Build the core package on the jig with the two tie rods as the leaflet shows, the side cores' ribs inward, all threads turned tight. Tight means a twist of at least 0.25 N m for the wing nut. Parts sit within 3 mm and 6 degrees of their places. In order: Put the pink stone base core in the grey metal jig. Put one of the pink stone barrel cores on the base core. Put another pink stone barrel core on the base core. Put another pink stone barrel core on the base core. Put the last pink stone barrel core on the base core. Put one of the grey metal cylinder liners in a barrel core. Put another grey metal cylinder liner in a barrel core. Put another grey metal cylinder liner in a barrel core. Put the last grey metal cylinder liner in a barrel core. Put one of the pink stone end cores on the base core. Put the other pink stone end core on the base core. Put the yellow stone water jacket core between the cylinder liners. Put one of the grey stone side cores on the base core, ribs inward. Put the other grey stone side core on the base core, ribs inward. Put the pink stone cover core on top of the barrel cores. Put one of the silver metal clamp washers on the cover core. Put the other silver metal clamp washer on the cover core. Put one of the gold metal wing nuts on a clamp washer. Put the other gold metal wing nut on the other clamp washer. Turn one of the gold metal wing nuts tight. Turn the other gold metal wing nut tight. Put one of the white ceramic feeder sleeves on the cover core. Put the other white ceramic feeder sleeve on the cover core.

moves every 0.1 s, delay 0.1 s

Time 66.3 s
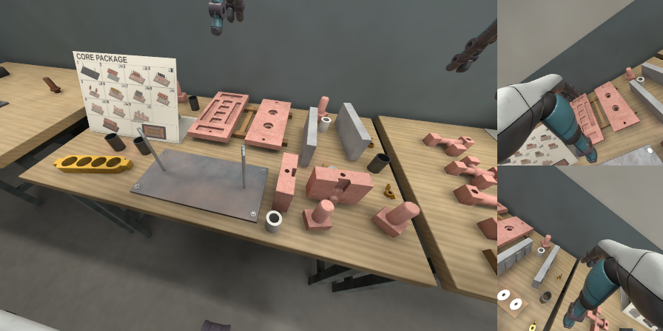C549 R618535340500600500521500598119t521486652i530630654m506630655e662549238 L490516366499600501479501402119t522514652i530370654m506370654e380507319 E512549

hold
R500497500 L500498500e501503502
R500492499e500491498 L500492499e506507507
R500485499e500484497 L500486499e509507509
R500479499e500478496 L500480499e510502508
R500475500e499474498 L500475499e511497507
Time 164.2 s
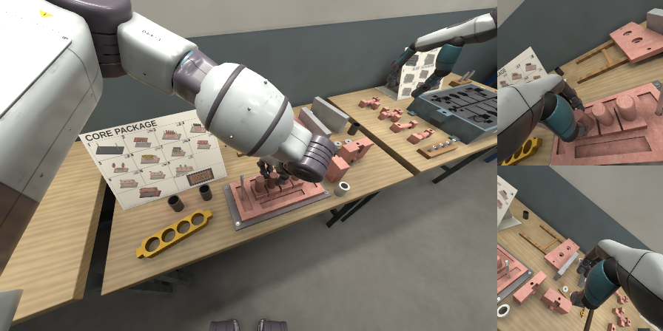C551 R616559373499600500450500586046t522525653i530591655m506592655e669523247 L523623336501600501556500417025t522469653i530423655m506425654e439516333 E500551

R507518516500505499500t500495500i500505500m500505500e498497507 L499500500t500495499i500503499m500501500
R513531527500509499500t500494500i500506500m500505500e496497513 Lt500501500i500499500m500499500
R516540536500512500500t500496500i500504500e494498519
R519548540500513500500e492501524 Lt500501500m500499500
R520546541501514499500e490501529 Li500499500m500499500
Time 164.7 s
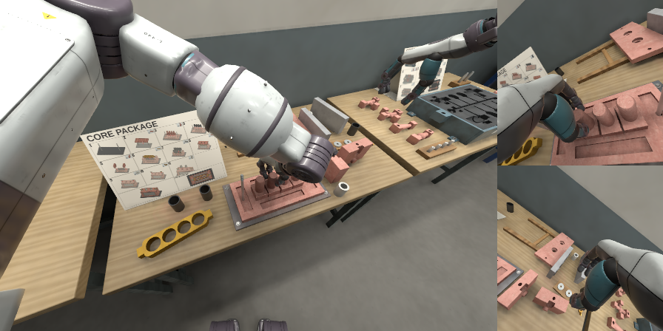C551 R621572384500600499460501592057t521519653i530597655m506597655e667523253 L523624337501600501556500417028t522471653i530421655m506424654e439517333 E500551

R520547540501514499500e489503529 L500498500t500503500i500497500m500496500
R519546540501514499500e487505532 L500494500t500506500i500490500m500491500
R520547541501514499500e484504534 L500487500t500509500i500488500m500487500
R520547541502514499500 L499479500t500498500i500498500m500496500
R520546541502514499500 L498466501t500499500i500500499m500497500e491477494
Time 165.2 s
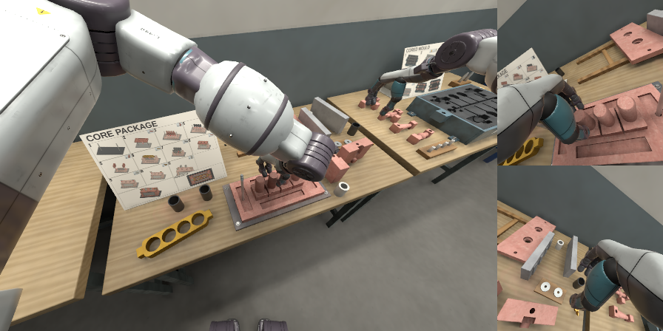C551 R631596405499600498484502599058t521519653i530597655m506597655e660524270 L523621336501600501556500417043t522477653i530412655m506415654e438515333 E500551

R519547541502514499500 L493458499499499500500t500501500i500498500m500496500e484473492
R519546541502514499500 L472460498500496500500t500507500i500492500m500492500e466474489
R519544540502513498500 L449469498500494500500t500508500i500491500m500491500e449476484
R515541533501511498500 L437477497499493500500t500505500e438483481
R510534525501509498500 L436478497499492500500t500501500e438486477
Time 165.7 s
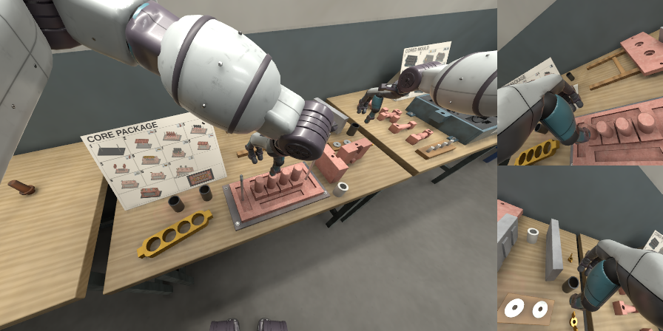C551 R641621427499600499509501600058t521519653i530597655m506597655e646533292 L511604336501600501560500420055t522481653i530405655m506406655e424503328 E500551

R506521515 L437488496499491501500t500499500e441492477
R504517504 L438506495499492501500e445504478
R503505501 L446526497499493501500e457517485
L453545497499494501500e467528492
L457554498500494501500e473531495
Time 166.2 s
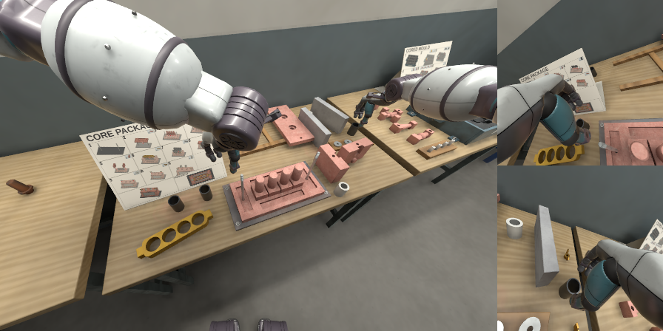C551 R644632433501600499516501599058t521519653i530597655m506597655e639539300 L479602334501600500570499429059t522482653i530403654m506402655e394502317 E500551

R500502501 L459554498500494501500e475532495
Re499500501 L466546497500495501500e476535494
L474537497e475540492
L484528497500498500500
L494516500
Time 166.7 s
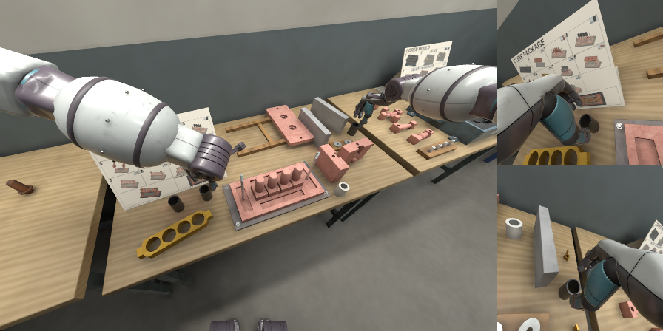C551 R644633433501600499516500599058t521519653i530597655m506597655e639540300 L460628333500600499576499435059t522482653i530403654m506402655e380521313 E500551

L500508500
hold
L501500500
hold
hold
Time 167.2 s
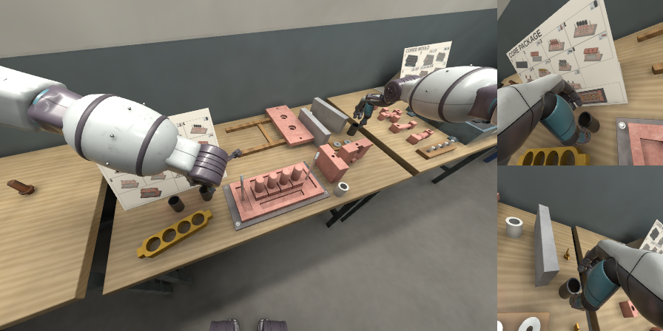C551 R644633433501600500516500599058t521519653i530597655m506597655e639540300 L459632333501600500577499436059t522482653i530403654m506402655e379526313 E500551

hold
L501505500500501501500
L502511500501501501500
L501519500e501521503
L500523501t500498500i500501500m500502500e496530500
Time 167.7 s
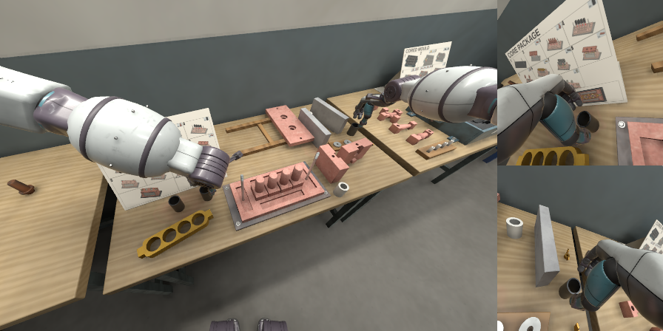C551 R644633434501600500516500599058t521519653i530597655m506597655e639540300 L459634333500600500576500436059t522482653i530403654m506402655e380527314 E500551

L499520500500501500500t500495500i500505500m500505500e496525499
L500512500t500495500m500505500
Lt500495500i500505500m500505500
Lt500496500i500505500m500505500
L500500500t500496500i500505500m500505500
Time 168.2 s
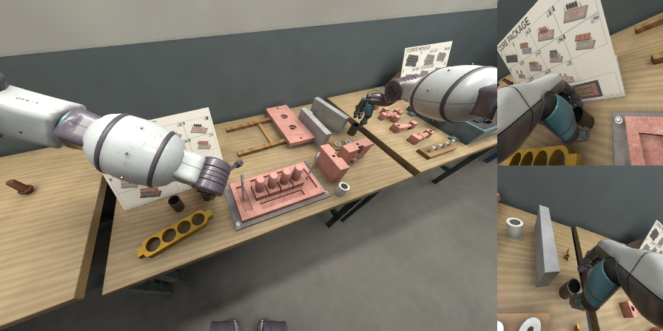C551 R644632433501600500516500599058t521519653i530597655m506597655e640539300 L459642333500600500576500435048t522477654i530408654m506408655e379536314 E500551

Lt500496500i500505500m500505500
Lt500495500i500505500m500505500
Lt500495500i500499500m500505500
Lt499499500m500502500
Lt500492498i500505499m500502499
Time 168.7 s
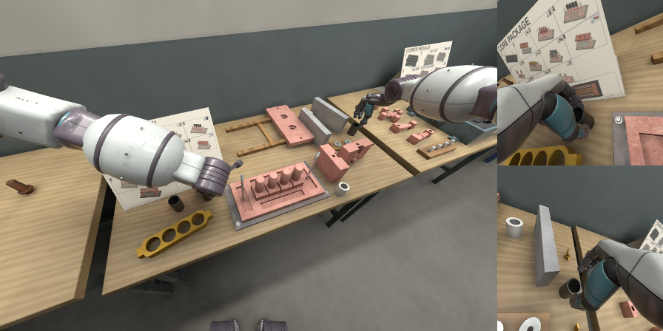C551 R644632433501600500516500599058t521519653i530597655m506597655e639539300 L459642333500600500576501435037t522471654i530413655m506415655e379536314 E500551

Lt501484496i500512498m500505498
Lt501487497i500509498
Lt501487497i500509498
Lt501486497m501506498
Li499509498
hold
Lt501485496
hold
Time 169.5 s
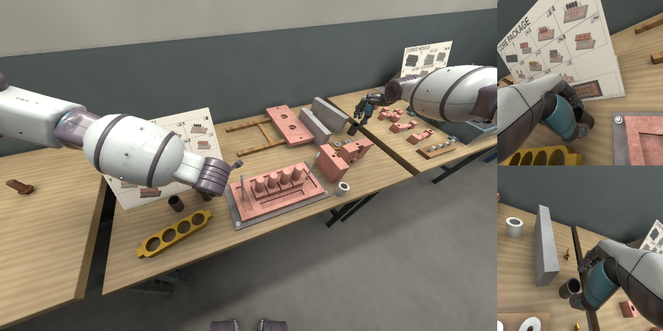C551 R644632433501600500516500599058t521519653i530597655m506597655e639539300 L459642333500600500576501435034t522469653i530415654m506415654e379536314 E500551

Lt501484496i500510498
hold
Lt501483496
Li499511498m500507498
Li499511497
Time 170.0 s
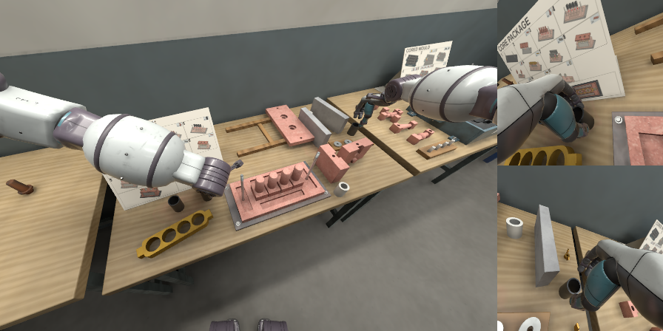C551 R644632433501600500516500599058t521519653i530597655m506597655e639539300 L459642333500600500576501435034t522469653i530415654m506415654e379536314 E500551

Lt502482496
Li500512497
L500498500t502481495
L500491500t502480495
L502480500i499512497
L512465500500501500500e504479502
L522453500500503500500t502479495i499513497e513471506
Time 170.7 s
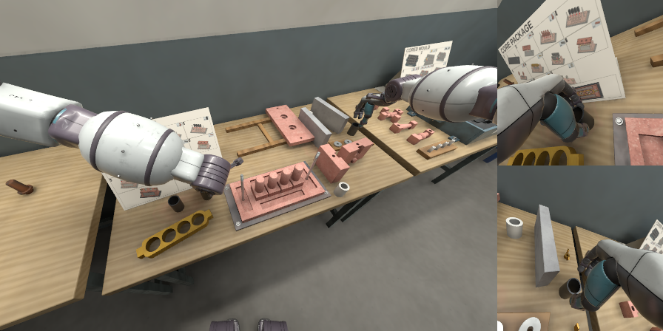C551 R644632433501600500516500599058t521519653i530597655m506597655e639539300 L460638333500600500576501435033t522469653i530415654m506415654e379534313 E500551

L531446500500504500500e519467509
L535446500499504500500e523468510
Re499499500 L536446500499505500500e524469510
L536445500500505500500e524469508
L535445500500505500500e526467506
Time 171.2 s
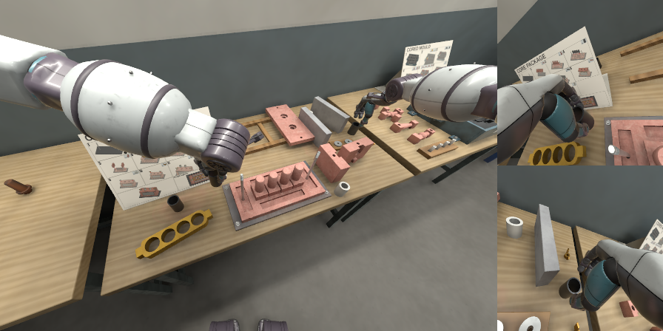C551 R644632433501600499516500599058t521519653i530597655m506597655e639539300 L474611332500600500571501430033t522469653i530415654m506415655e387518317 E500551

L536450499499505500500e529464505
L544458500499506500500e539454505
L551475499500507500500e548466510
L551500499500507500500e550488515
L546522500500507500500
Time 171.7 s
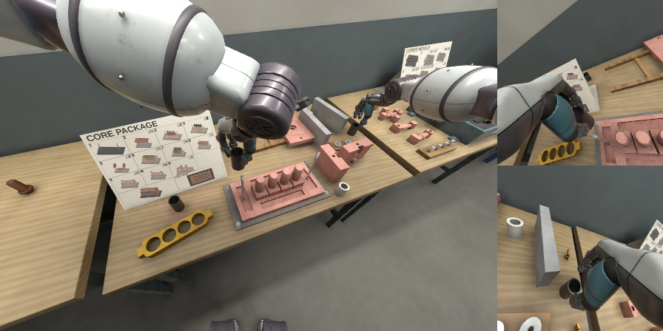C551 R644633433501600500516500599058t521519653i530597655m506597655e639539300 L496589332499600501564501423033t522469653i530415654m506415655e407499321 E500551

L533535501500505500500
L521535501500503499500
L509526500e513515507
L502514499e504507503
L499506499t502480495m501508497
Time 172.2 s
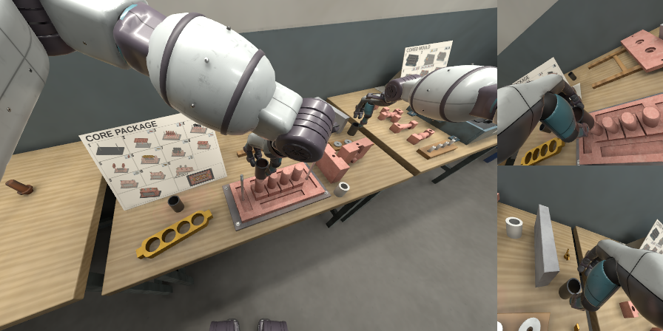C551 R644632433501600500516500599058t521519653i530597655m506597655e639539299 L512603332499600500557500418033t522469653i530415654m506415655e424507328 E500551

hold
L500502500
hold
L500500500
hold
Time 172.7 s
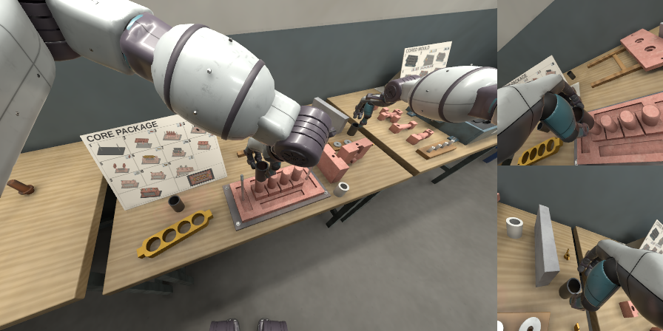C551 R644633433501600500516500599058t521519653i530597655m506597655e639539300 L512605332500600500558500418033t522469653i530415654m506415654e424508329 E500551

hold
hold
hold
L500500500
L499502499501500500500
L498504499
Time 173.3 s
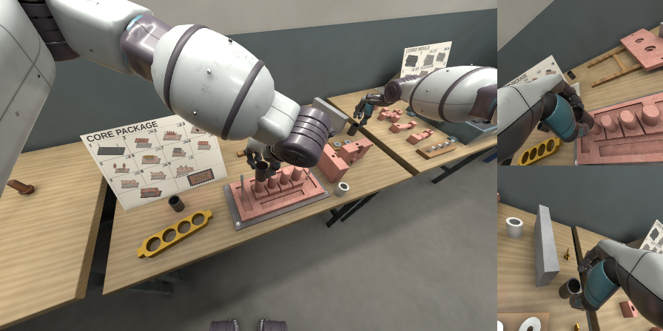C551 R644633433501600500516500599058t521519653i530597655m506597655e639540300 L512606332500600500558500418033t522469653i530415654m506415654e424509329 E500551

L498505499501500499500
L499505499501500499500
L499505499
L500505499
L500505500
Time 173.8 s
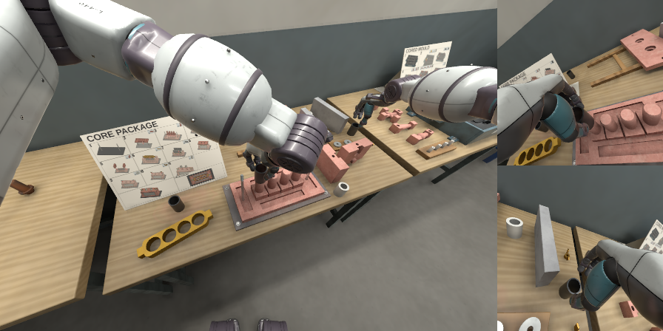C551 R644633433501600500516500599058t521519653i530597655m506597655e639540300 L511608332501600502557501418033t522469653i530415654m506415654e424511330 E500551

L500505500
L500504500
L500502500
hold
hold
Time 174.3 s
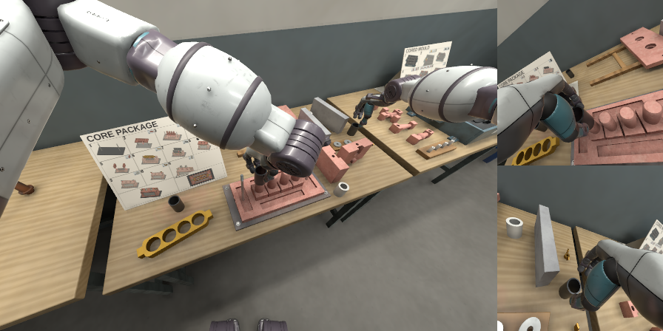C551 R644633433501600500516500599058t521519653i530597655m506597655e639539300 L511611332501600502557501418033t522469653i530415654m506415654e425512330 E500551

L500512500
L500524500e506514504
L500531500e508518505
L500528500e507516504
L500520499
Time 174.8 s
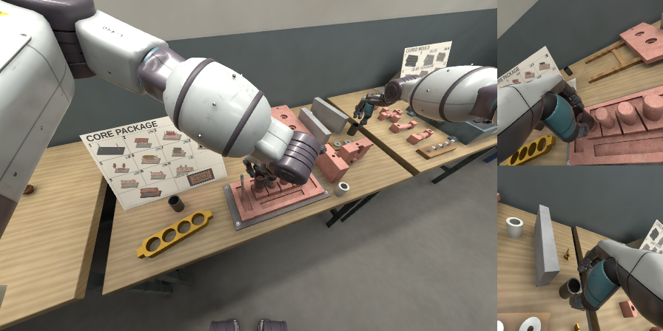C551 R644632433501600500516500599058t521519653i530597655m506597655e639539300 L511618332501600502558501418033t522469653i530415654m506415654e427517331 E500551

L500511499501500500500
L499507499
L499504500
hold
hold
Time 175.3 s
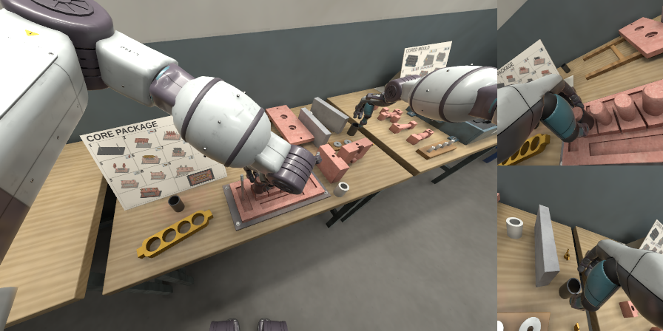C551 R644633433501600500516500599058t521519653i530597655m506597655e639539300 L511625332501600503557502418033t522469653i530415654m506415654e428522333 E500551

R499503501500500501500 Lt502485496i500510497m500506498
R498508501 L500500500t501495499i500503499m500502499
R499514501 Lt500501500i500499500m500499500
R500518501501501500500
R500519500 Li500499500m500499500
R499518500500500500500t500503500i500498500m500497500 Lt500501500i500499500m500499500
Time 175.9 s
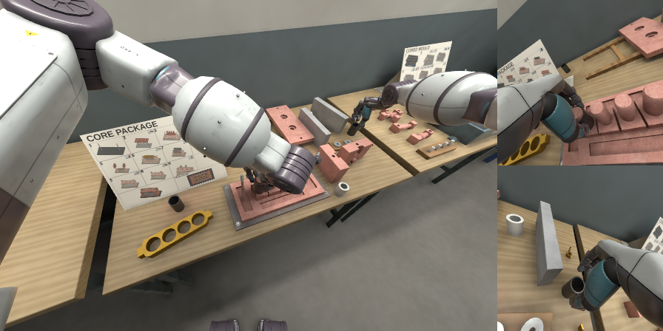C551 R644638434500600500517500599058t521519653i530597655m506597655e638543301 L511625332501600503557502418037t522471653i530414654m506414654e428522333 E500551

R499513500t500506500i500495500m500494500 L500498500t500502500i500497500m500497500
R500509500t500506500i500495500 L500495500t500507500i499493500m500493500
Rt500505500i500495500m500494500 L500487500t500507500i500493500m500492500
Rt500504500i500494500m500494500 L499480500500501500500t500501500i500499500m500499500e494486497
R500499500t500504500i500494500m500494500e499497501 L497469500500504500500t500501500i500499500m500499500e488475494
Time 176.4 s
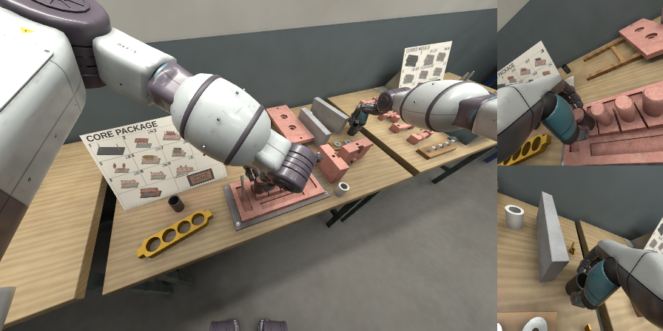C551 R644644433500600500517500599046t522525653i530592655m506591655e637546302 L511623332501600503557502418049t522477653i530407655m506407654e428520332 E500551

Rt500499500i500494500m500494500e498496502 L493461499500509500500t500504500i500496500m500496500e479468489
Ri500494500m500494500 L486460499500518500500e463465483
Ri500499500m500494500 L479469496499525500500i500497500e448471478
Rm500494500 L475472497499529500500e437476472
Rt500505499i500496499m500498499 L475476497499530500500e433483468
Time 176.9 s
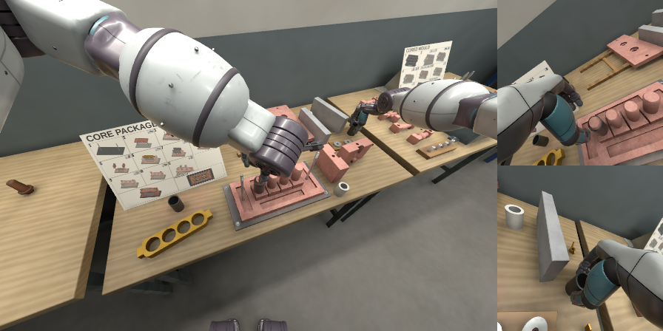C551 R644644433500600500517500599037t521525653i530584655m506581655e637545302 L506605331501600502536502407057t522481653i530403655m506403654e413505325 E500551

Rt501513498i500491498m500497498 L474485497499530499500e432490463
L473495496499531499500e432500460
Rt501514497i500492498 L472504496499531499500e434512459
Rt501515497i500490497m501496498 L471510497499530499500e436514457
Rt501516497m501495498 L469516496499530499500e443517455
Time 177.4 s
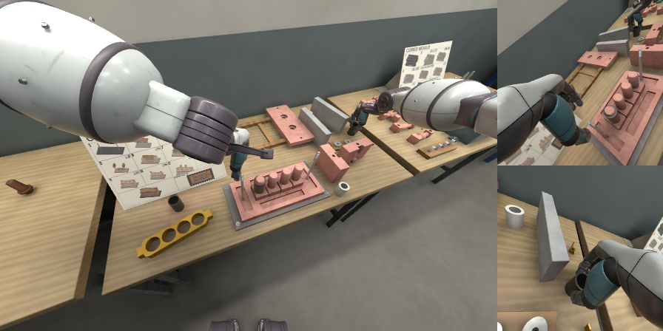C551 R644644433500600500517500599034t522527653i530583655m505580654e637545302 L492599329500600501481501402058t522481653i530403654m506403654e379501306 E500551

Ri499489497 L468516496500530499500e443526452
Rt501517497 L466516495500530499500e445530449
Rt501515497 L462519495499529499500
L462519496499526499500
L464518496499523500500
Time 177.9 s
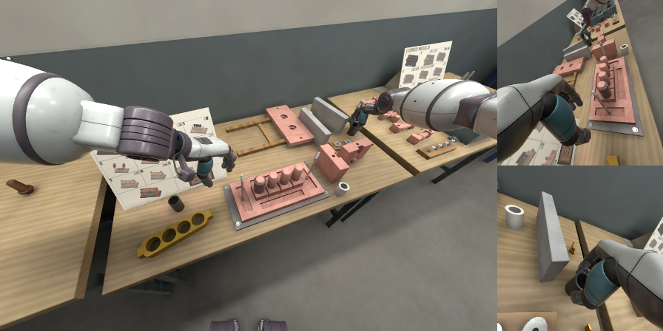C551 R644644433500600500517500599033t522527653i530583654m506580654e637545302 L475607326500600500432500426058t522481653i530403654m506403654e352512282 E500551

L464518496499519500500e484496470
L462519496500516500500e483503469
L459520495500514500500e478522464
L455524494499512500500e472542456
Rt501517496 L449526493499510500500e473552449
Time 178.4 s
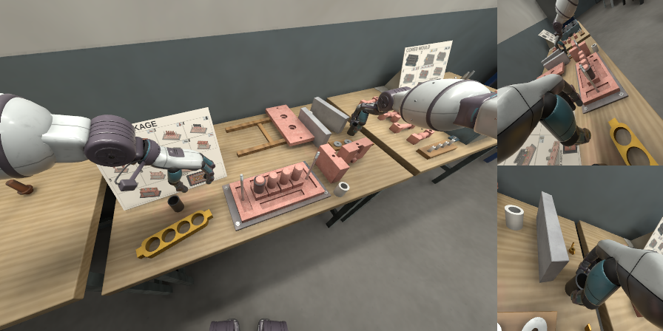C551 R644644433500600500517500599033t522527653i530583654m506580654e636545302 L455617324500600501411500454058t522481653i530403654m506403654e340516263 E500551

Rt501515497e501502500 L449527492499508500500e479547450
L456524493499505500500e487534458
Rt501516497 L470520496500503501500e493520474
Rt501515497 L486517498e498510491
L497511500e500506500
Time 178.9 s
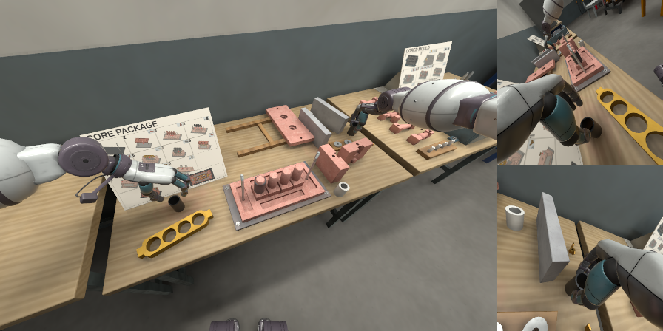C551 R644643434500600500517500599033t521527653i530583654m506580654e637546302 L433629321501600500406501466058t522481653i530403654m506403654e331537241 E500551

Rt501517497 Le501501503
Rt501515497 L500501500
hold
hold
hold
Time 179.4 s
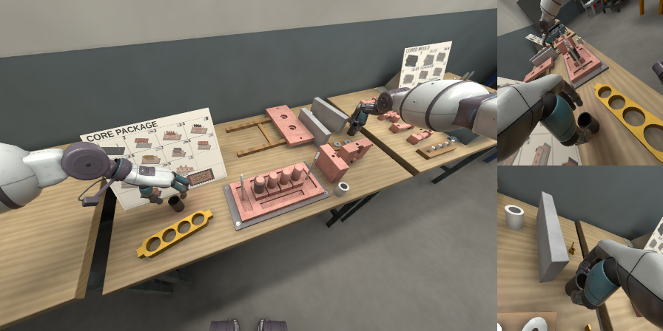C551 R644644434500600500517500599033t521527653i530583654m506580654e637546302 L432632320500600500406500466058t522481653i530403654m506403654e331538241 E500551

hold
hold
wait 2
R500491500
R499479499
R494461495500499500500t501517497
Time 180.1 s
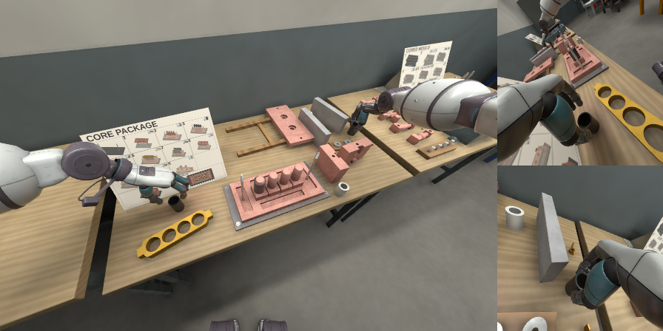C551 R644642433500600500517500599033t521527653i530583654m506580654e637545302 L432632320500600500406500466058t522481653i530403654m506403654e331538240 E500551

R487449488500497500500t502519496i500487497e518467482 L500500499
R481444482500495500500t502521495i500486496m500494498e521464476
R474449476500494500500t502522495i500485496e521467474
R465463469499492501500
R457476462499490501500
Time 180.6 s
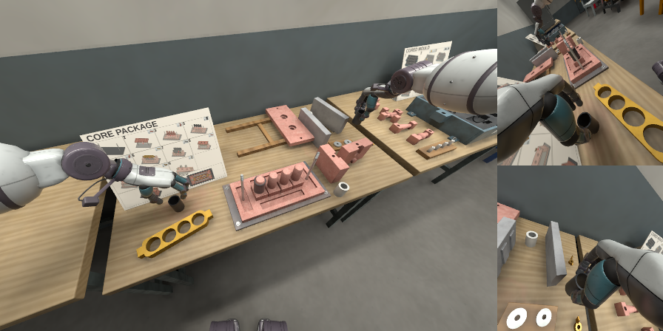C551 R634617425501600501510499600033t521528653i530583654m506580654e646530292 L432632320500600500406500466058t522481653i530403654m506403654e331538241 E500551

R454484458499489501500
R453482457499489501500e518490472
R452481457499489501500e513491475
R451482457499489501500e512492477
R451483458499489501500
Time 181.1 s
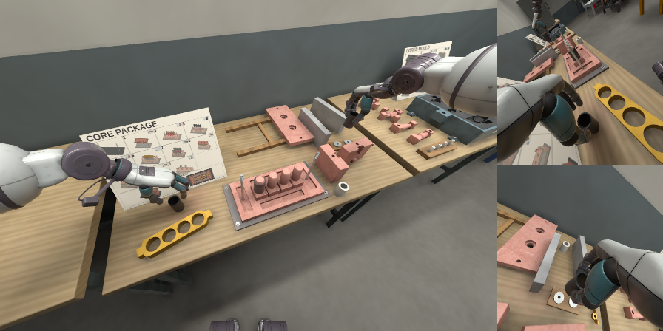C551 R610607403500600501491499600033t522528653i530583654m506580654e657523276 L432632320500600500406500466058t522481653i530403654m506403654e331538241 E500551

R452483458498489500500
R452484457498488500500
R452482457499488501500e505495487
R452482457499489501500e504494489
R452482458499489501500e503493491
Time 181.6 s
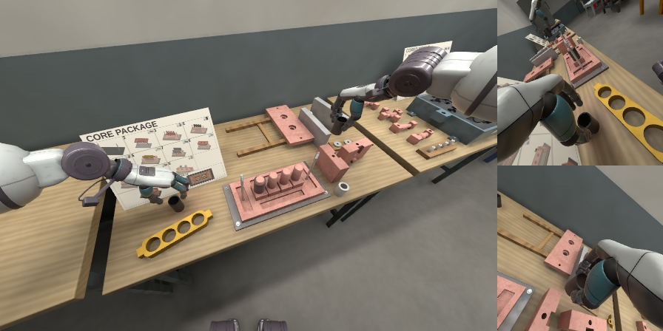C551 R585598381500600501471499596033t522528653i530583654m506580654e661522266 L432632320500600500406500466058t522481653i530403654m506403654e331538241 E500551

R452483458498489501500
R452483458498489500500
R451487457499489500500
R452494457499489501500e497494504
R457511462499489501500e495496509
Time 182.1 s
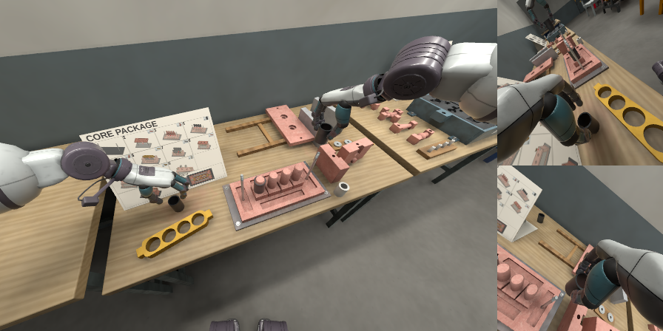C551 R561590358501600501453499588033t522528653i531583654m506580654e662519263 L432632320500600500406500466058t522481653i530403654m506403654e331538240 E500551

R463527468499491500500
R473538477499494500500
R483536485499496501500
R492526492
R498514497
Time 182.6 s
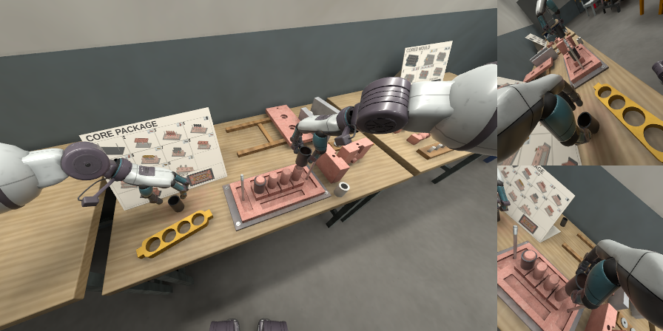C551 R546604345500600500443500582033t522528653i531583654m506580654e660521269 L432632320500600500406500466058t522481653i530403654m506403654e331538240 E500551

R500506500
R500503500
hold
R500500500
hold
hold
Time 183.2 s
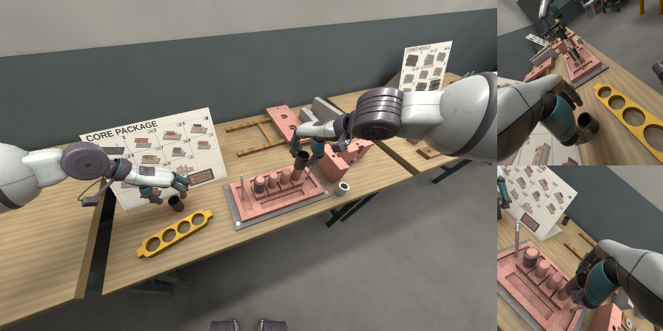C551 R546607345500600500443500582033t522528653i531583654m506580654e660523271 L432632320500600500406500466058t522481653i530403654m506403654e331538240 E500551

hold
R500501500
R501503500500500501500
R501505501e501499499
R501505501
R500505500
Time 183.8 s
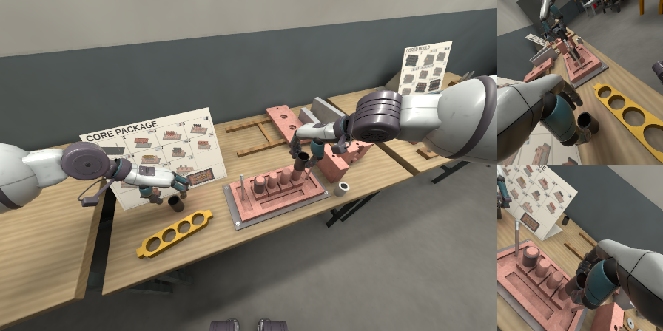C551 R546609345499600500443499582033t522528653i531583654m506580654e660523270 L432632320500600500406500466058t522481653i530403654m506403654e331538241 E500551

R500506499
R500505500
hold
R500501500
hold
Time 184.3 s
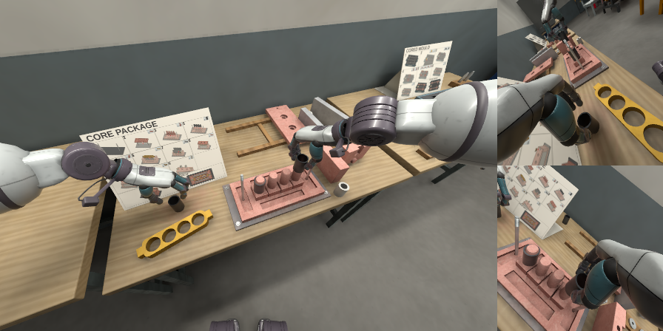C551 R546611345499600500443499582033t522528653i531583654m506580654e659524271 L432632320500600500406500466058t522481653i530403654m506403654e331538241 E500551

hold
R500511500499499500500
R500524500
R500531500
R500528501500500501500e497509507
R500520500
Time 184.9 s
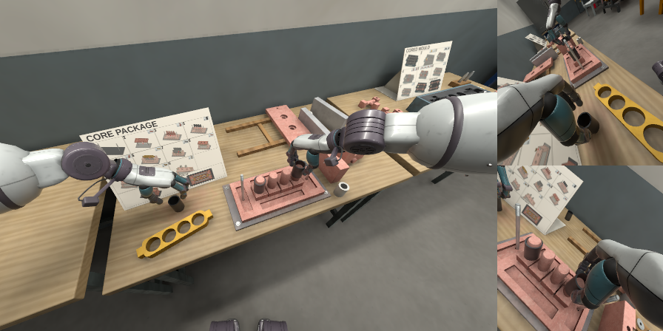C551 R546621345499600499442500581033t522528653i531583654m506580654e659528273 L432632320500600500406500466058t522481653i530403654m506403654e331538240 E500551

R500511499
R500505499
R500504500
hold
Rt503522495i499484496
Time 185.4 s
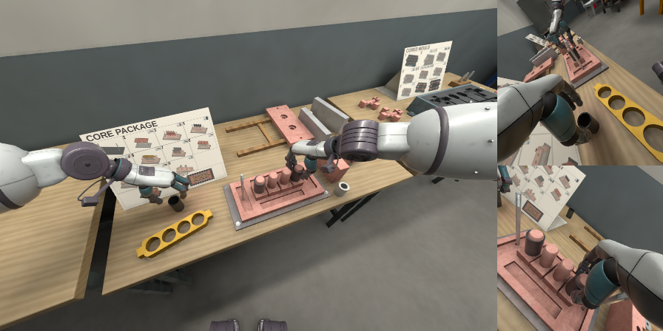C551 R546626345498600499442500581033t522528653i530582655m506580654e658530275 L432632320500600500406500466058t522481653i530403654m506403654e331538240 E500551

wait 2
Rt501511498i499492498m500497499 L501505500
R501500500t499500500i500500499m500501500 L501511501
Rt500499500i500501500 L501518501
Rm500501500 L500522500t500497500i500502500m500502500
Rt500499500i500501500m500501500 L500519500t500494500i500505500m500505500
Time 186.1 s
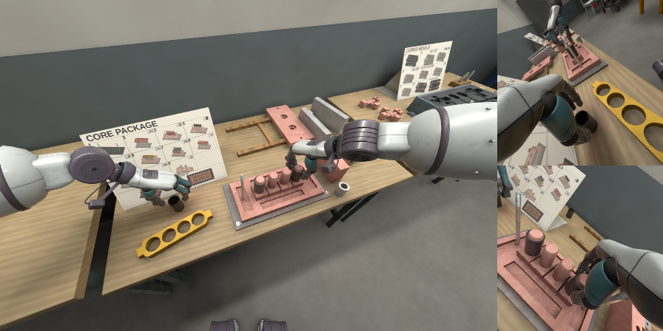C551 R546626345498600499442500581036t522526653i530584655m506581654e658530275 L433637320500600500406500466058t522481653i530403654m506403654e331539243 E500551

Rm500501500 L500513500500500500500m500505500
R500498500t500496500i500505500m500505500 Lt500496500i500505500m500505500
R500495500t500493500i500510500m500512500 Lt500497500i500505500m500505500
R500488500m500512500 Lt499497500i500505500m500505500
R500481500t500497500 Lt499497500i500505500m500505500
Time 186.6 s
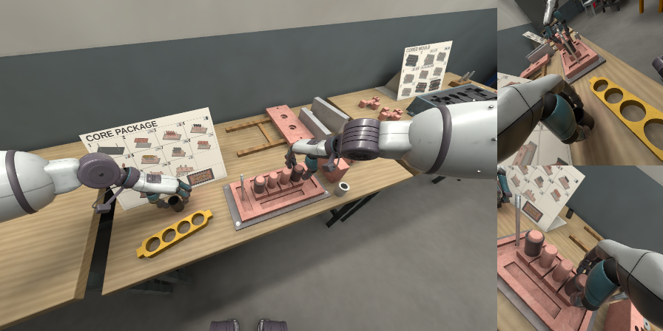C551 R546624345498600499442500582050t521521653i530592655m505590655e658529274 L432642320500600500406500466043t522474653i530411655m506410654e332540245 E500551

R503469502t500501500 Lt500496500i500505500m500505500
R509460504500501500500t500502500e506483486 Lt500496500i500505500m500505500
R524459509 Lt500501500i500501500m500505500e500502499
R538462515500501500500 Lt500499500i500501500m500501500
R546467517499502499500 Lt501490498i500506499m500501499
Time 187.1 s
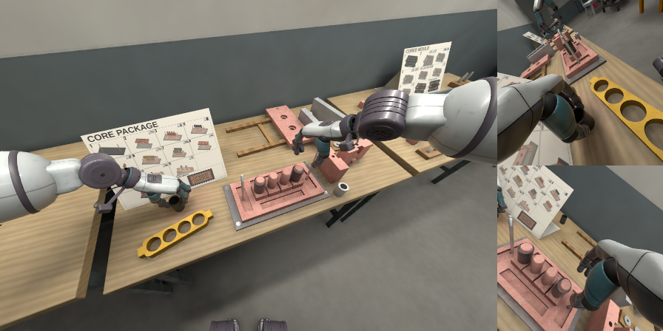C551 R553607348498600499443499582054t521521653i530595655m505595654e662524267 L433643321500600500406500466036t521473653i530415655m506417655e332540245 E500551

R548464519e511498471 Lt502481496i500511497m500503498
R547465519500502500500e509496473 L500500500t501483496i500510497m500504498
R546465519500502500500e507500478 Lt501484496i499511497m500506498
R546465518500502499500e505502483
R547465519500502499500e505506486 Lt501483496i499512497
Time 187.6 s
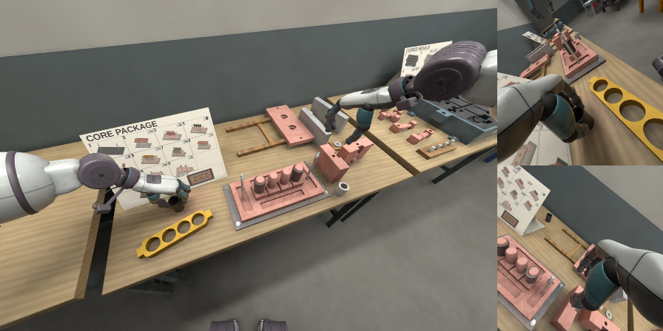C551 R578588358498600500446499584054t521521653i530595655m505595654e668523252 L432642320500600500406500466033t521470653i530416654m505417654e332541245 E500551

R547465519500502499500
R547467518500502499500
R546465519500502499500 Lt502482496
R545466518500502499500 Li500513497m501506498
R539469516 Lt502481496
